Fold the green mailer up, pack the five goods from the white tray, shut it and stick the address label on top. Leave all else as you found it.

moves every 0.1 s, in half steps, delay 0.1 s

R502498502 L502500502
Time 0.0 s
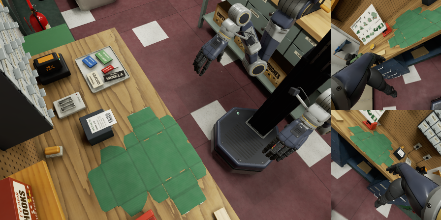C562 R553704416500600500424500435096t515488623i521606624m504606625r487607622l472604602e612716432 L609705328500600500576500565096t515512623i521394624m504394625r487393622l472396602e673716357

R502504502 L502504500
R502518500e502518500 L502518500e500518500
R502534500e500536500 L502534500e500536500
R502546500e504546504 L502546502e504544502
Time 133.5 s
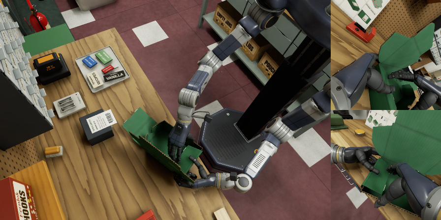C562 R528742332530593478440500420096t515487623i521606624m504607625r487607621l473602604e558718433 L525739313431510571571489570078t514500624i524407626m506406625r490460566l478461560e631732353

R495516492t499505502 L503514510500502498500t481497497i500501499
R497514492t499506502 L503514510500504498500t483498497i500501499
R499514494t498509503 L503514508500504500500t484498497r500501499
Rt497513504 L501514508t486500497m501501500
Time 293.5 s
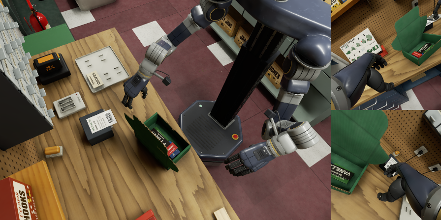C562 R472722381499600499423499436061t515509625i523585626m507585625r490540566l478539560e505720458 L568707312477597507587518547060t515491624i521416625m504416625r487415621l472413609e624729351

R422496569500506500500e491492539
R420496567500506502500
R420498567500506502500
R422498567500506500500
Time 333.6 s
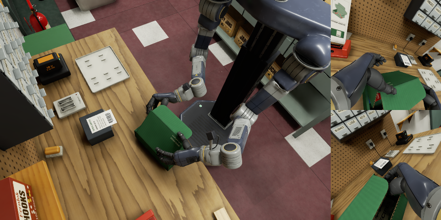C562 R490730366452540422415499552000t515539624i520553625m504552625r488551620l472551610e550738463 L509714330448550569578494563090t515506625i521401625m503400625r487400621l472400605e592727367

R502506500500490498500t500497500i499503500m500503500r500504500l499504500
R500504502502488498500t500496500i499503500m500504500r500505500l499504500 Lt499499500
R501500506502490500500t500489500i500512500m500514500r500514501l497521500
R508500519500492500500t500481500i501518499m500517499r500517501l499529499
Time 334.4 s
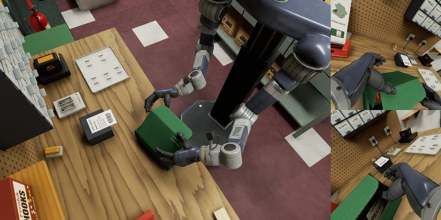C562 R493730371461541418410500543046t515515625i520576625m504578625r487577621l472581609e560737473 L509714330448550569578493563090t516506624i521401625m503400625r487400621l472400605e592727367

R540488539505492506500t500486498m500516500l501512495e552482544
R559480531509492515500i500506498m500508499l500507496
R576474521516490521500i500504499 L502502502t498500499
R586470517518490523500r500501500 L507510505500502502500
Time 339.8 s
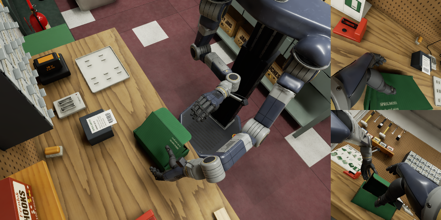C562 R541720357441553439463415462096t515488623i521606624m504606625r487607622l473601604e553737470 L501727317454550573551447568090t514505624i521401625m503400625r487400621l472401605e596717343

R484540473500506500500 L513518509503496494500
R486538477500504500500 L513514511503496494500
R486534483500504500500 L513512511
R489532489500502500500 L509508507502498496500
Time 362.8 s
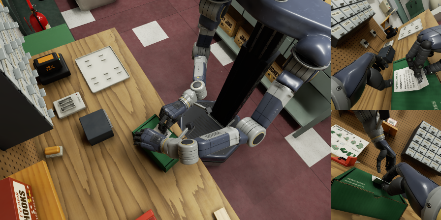C562 R504734351454568443442428461000t515539623i523551625m506553623r490543556l478542551e553737467 L486729337473595515583530454040t515480624i521426626m504425626r488425622l473423609e589710342

L489532515
L499520506
L502510502
Lt499501500
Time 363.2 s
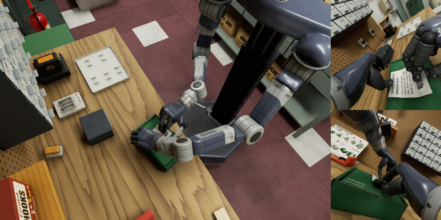C562 R505734351454568443442428461000t515539623i523551625m506553623r490543556l478542551e553737467 L484734340473595515583531454039t515479624i521426626m504425626r488425622l473423609e587712344

L502502504t499502500
Rt500505499m500498500 L507494507
L515492515t500503501
L524494520
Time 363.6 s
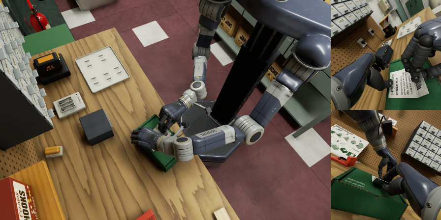C562 R504734351454568443442428461000t515539624i523550625m506553624r490543556l478542551e553737467 L484734341473595515584530454040t514480624i521426626m504425626r488425622l473423609e587712344

R502498502 L520502516t501500500
L509510507
Rt500506498i499496498m500497498 L502512502
hold
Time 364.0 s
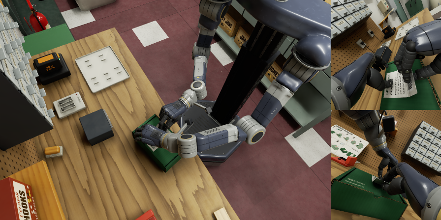C562 R504734351454568443442428461000t515539624i523551625m506553624r490543556l478542551e553737467 L487734343473595515583531454040t515481624i521426626m504425626r488425622l473423609e590715346

L500502504
L505494506
L513492515
L522494520
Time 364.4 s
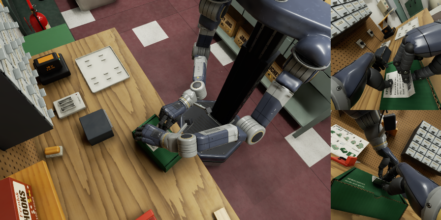C562 R504734351454568443442428461000t514540624i523550625m506553624r490543556l478542551e553737467 L488734344473595515584530454040t515481624i521426626m504425626r488425622l473423609e591715346

L518502517
L509510509
L504512502
L502512502
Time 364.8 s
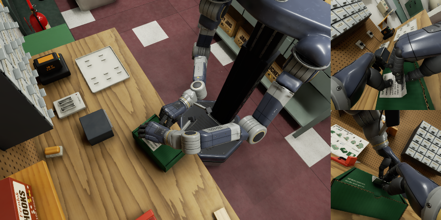C562 R504734351454568443442428461000t514539624i523550625m506553624r490543556l478542551e553737467 L491734346473595515583531454039t515480624i521426626m504425626r488425622l473423609e593718347

hold
Lt499502501
Lt499503501
hold
Rt501505498i500497499m500498499 Lt499504501
Rt500502500i500499500m500499500
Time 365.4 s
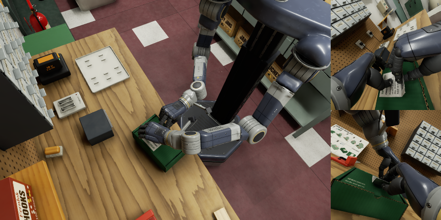C562 R504734351454568443442428461000t514539624i523550625m506552624r490543556l478542551e553737467 L491734346473595515584531454038t515479624i521426626m504425626r488425622l473423609e593718347

Rt500499500i500501500m500501500
Rt500498500i500503500m500503500 Lt499505501
Rt500497500i500504500m500504500
Rt500497499i500505500m500505500 Lt500505500
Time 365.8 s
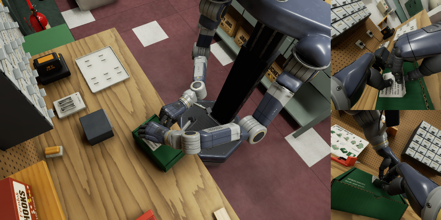C562 R504734351454568443442428461000t514537624i523550625m506553624r490543556l478542551e553737467 L491734346473595515584531454039t515479625i521426626m504425626r488425622l473423609e593718347

Rt501495500i500509501m500506501r500500503l500498504
Rt502495499m500505501r500499504l500499503 Lt500506500
Rt502496500m500504501r500498507l501498506 L500510502500500500500
Rt502498500i500502500r500499504l500500503
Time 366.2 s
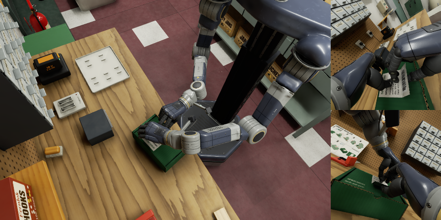C562 R504734351454568443442428461014t514530624i523560625m506560624r490542558l478540554e553737467 L490734346473595515584531454039t515480624i521426626m504425626r488425622l473423609e593718347

Ri500501500r500500504l500500503
Rt502500500r500500502l500500502
R504498502t502501500r500500502 Lt499505501
R511496509r500500502
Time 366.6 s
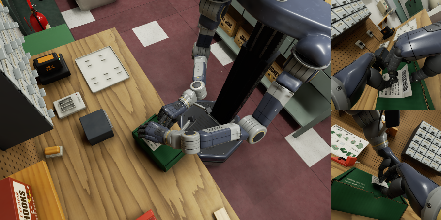C562 R504734351454568443442428461019t514528624i523562625m506562625r490541563l478540557e553737467 L490734346473595514584530454040t515480624i521426626m504425626r488425622l473423609e593718347

R520494516t502502500r500500502l500500501
R528492524t502502500r500499501
R535488529t502503499r500499501 Lt495505500
R539484537l501499501 L502510500t493505500
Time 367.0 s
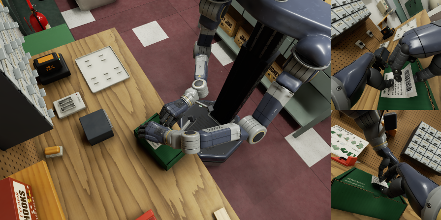C562 R506734353454568443442428461018t515528625i523562625m506562625r490541566l478540559e555737469 L490734346474595515584530455041t519481625i521426626m504425626r488425622l473423609e593718347

R538480543502498500500t501503499
R519474555508496497500t501504499 Lt492504500
R494472567516492497500t499502500 Lt492504500
R472468571520490496500
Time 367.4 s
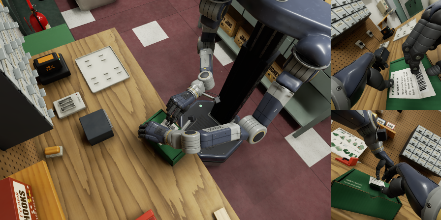C562 R513729363455569444442429459016t516531624i523562625m506562625r490540566l479539560e561735478 L491734347473595515584530455040t517481624i521426626m504425626r488425622l473423609e593718347

R462464570522490494500 Lt493505500
R462464570522488494500 Lt493505500
R466464567522486496500 Lt492505500
R471468559520488496500
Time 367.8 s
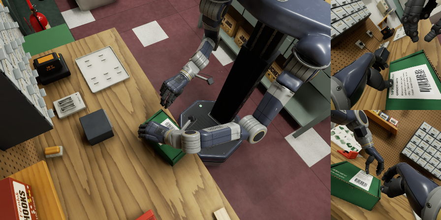C562 R506722379462579452444439444015t515531624i523562625m506562625r490540566l479539560e567733483 L491734347474595515584530455040t516481624i521426626m504425626r488425622l473423609e593718347

R476474548516490497500
R486484527
R497494508
R500500500502500500500
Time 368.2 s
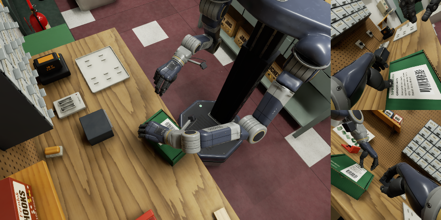C562 R501717389466584458447446434015t515531624i523562625m506562625r490540566l479539560e566734480 L491734347474595515584530455040t515481624i521426626m504425626r488425622l473423609e593718347

hold
hold
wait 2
R502502498
hold
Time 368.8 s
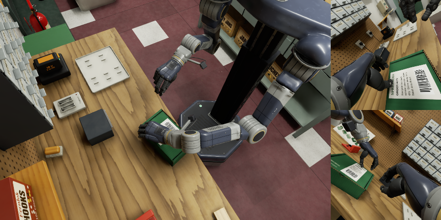C562 R501717389467585459447447434015t515531624i523562625m506562625r490540566l479539560e566734479 L491734347474595515584530455040t515481624i521426626m504425626r488425622l473423609e593718347

R502500498
R502500498
hold
Lt493505501
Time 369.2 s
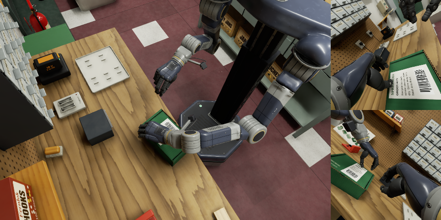C562 R501717389466585459447447434015t515531624i523562625m506562625r490540566l479539560e566734479 L491734347474595515584530455040t515481624i521426626m504425626r488425622l473423609e593718347

Rt500491500i500509500m500509500 L500506498
Rt500483500i500517500m500518500 L502496498
Rt500476500i500520500m500522500 L513490509e512506497
Rt500475500i500524500m500524500 L531486527500498502500t498503500e527520506
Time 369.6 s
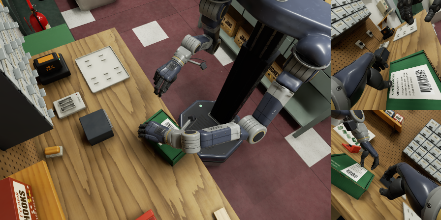C562 R501717389467585459447447434038t515520624i523574626m506574625r490540566l479539560e566734479 L491733347474595514584530455043t509484625i521426626m504425626r488425622l473423609e593718347

Ri500517500 L546490542t504498500
L550498546t506496500
L539508537
L520516518t503498499
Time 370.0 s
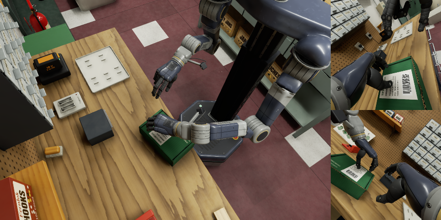C562 R501717389467585459447447434079t515499624i523594626m506594625r490540566l479539560e566735479 L500732355473595514584531455042t513482625i521426626m504425626r488425622l473423609e600724350

L504516504
L500512500
L502502502
L502492504
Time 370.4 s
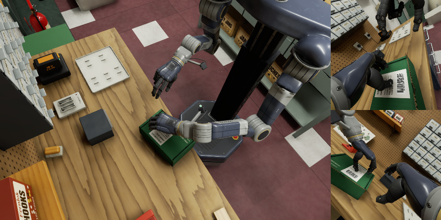C562 R501717389467585459447447434080t515499624i523594626m506594625r490540566l479539560e566735479 L501735356473595514584531455040t515480624i521426626m504425626r488425622l473423609e603726353

L509486509
L520488518
L522500520
L513510511
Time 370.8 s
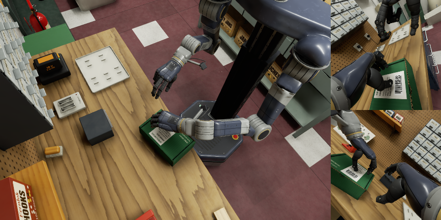C562 R501717389467585459447447434080t515499624i523594626m506594625r490540566l479539560e566735479 L503733358473595514584531455040t515481624i521426626m504425626r488425622l473423609e604727353

L504514504
L500510502
L502500502
L504490504
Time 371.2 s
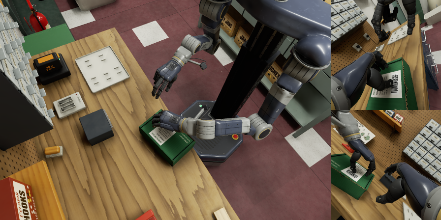C562 R501717389467585459447447434080t515499624i523594626m506594625r490540566l479539560e566735479 L504735359473595514584531455040t515481624i521426626m504425626r488425622l473423609e605728355

L509486509
L520488518
L522500520
L513510511
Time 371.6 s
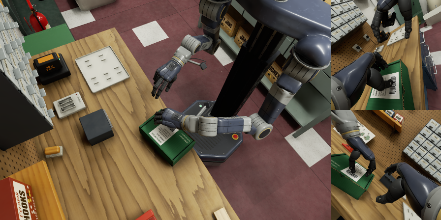C562 R501717389467585459447447434080t515499624i523594626m506594625r490540566l479539560e566735479 L507733362473595515584531455040t515481624i521426626m504425626r488425622l473423609e606729356

L504514504
L500510500
hold
hold
hold
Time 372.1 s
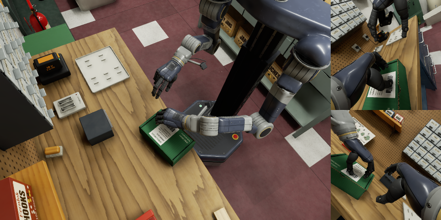C562 R501717389467585459447447434080t515499624i523594626m506594625r490540566l479539560e566735479 L508735363473595514584531455040t515481624i521426626m504425626r488425622l473423609e608730358

hold
hold
R502498504
hold
Lt499500501
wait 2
R500500500 L498506500
L496506496t499501500
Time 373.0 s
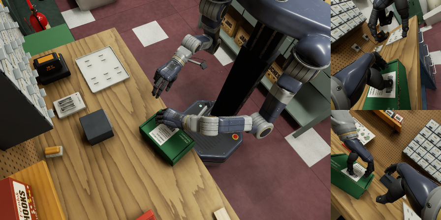C562 R501717389467585459447447434080t515499624i523594626m506594625r490540566l479539560e566735479 L508735363473595514584531455040t515480625i521426626m504425626r488425622l473423609e608730357

L489508491
L480506484
L476506478t497502500
L474506474t496503500
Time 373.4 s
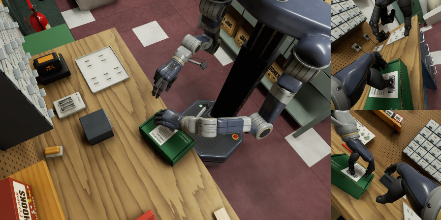C562 R501717389466585459447447434080t515499624i523594626m506594625r490540566l479539560e566735479 L506735361473595515584530455039t517479625i521426626m504425626r488425622l473423609e606728356

L476506478
L480506482t495505500
Lt494505500
Lt493506500
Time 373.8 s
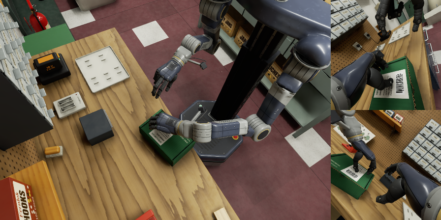C562 R501717389467585459447447434080t515499624i523594626m506594625r490540566l479539560e566735479 L501735357473595515584530455038t518478624i521426626m504425626r488425622l473423609e602726353

L500506498
hold
L502502498t494510501i500496500m500497500r500496500l500497500
L504482496t494520500i500487500m500488500r500488500l500488500
L511458491500496500500t495531498i500480500m500483500r500481500l500483497
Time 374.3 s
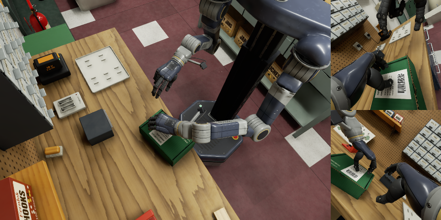C562 R501717389467585459447447434080t515499624i523594626m506594625r490540566l479539560e566735479 L500735356473595514584531455040t514480624i521425626m504425626r488425622l473422610e602725352

L534444479498488498500t501520498m500484499
L559446465498478496500t504505499l500494498
L574454455499472494500t505496501m500496500r500497500
L578460451499470494500t503495501
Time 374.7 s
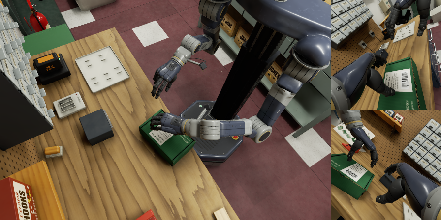C562 R501717389467585459447447434080t515499624i523594626m506594625r490540566l479539560e566735479 L507725351473596511588529463085t512506623i521406626m504406625r487406622l473408608e604725351

L578462449499470492500e531504491
L578464449499470492500
L578462449499472492500
L578462451499472492500
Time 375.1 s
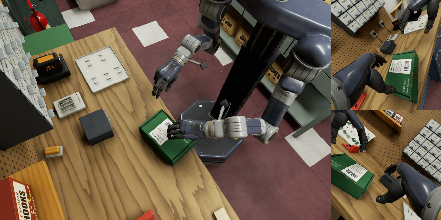C562 R501717389467585459447447434080t515499624i523594626m506594625r490540566l479539560e566735479 L524716340476597505596525484081t515501624i521406626m504405626r487405622l473405607e611727350

L578462449497470492500
L578464451497470492500
L568466456499474494500
L555472465499480494500
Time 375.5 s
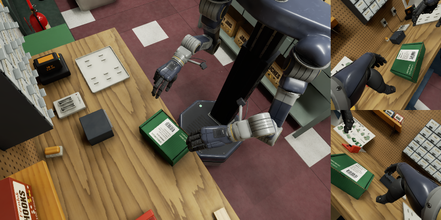C562 R501717389467585459447447434080t515499624i523594626m506594625r490540566l479539560e566735479 L541708328480598499598520506081t515501624i521406626m504405626r487405622l473405607e615726348

L532484481500490496500
L512494495500496498500
hold
hold
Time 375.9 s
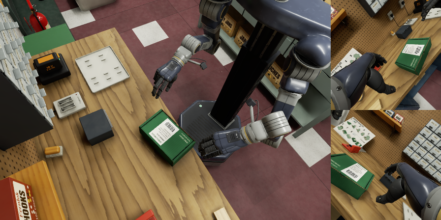C562 R501717389467585459447447434080t515499624i523594626m506594625r490540566l479539560e566735479 L549705323483598497597518515081t515501624i521406626m504405626r487405622l473405607e617725345

L500500502
hold
hold
hold
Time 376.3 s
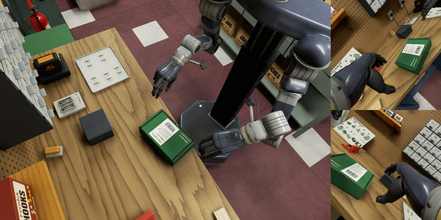C562 R501717389467585459447447434080t515499624i523594626m506594625r490540566l479539560e566735479 L549705323483599497597517515081t515501624i521406626m504405626r487405622l473405607e616725345

hold
hold
hold
hold
